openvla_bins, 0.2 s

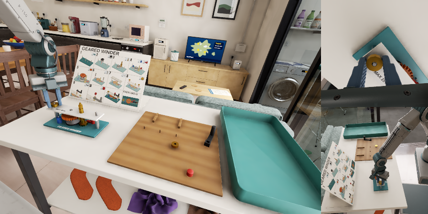R -435 -15 641, -10 88 46, 74 -24 63, 27. Camera 406, 10 -88 -46

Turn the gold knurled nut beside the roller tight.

128 128 128 119 204 167 34
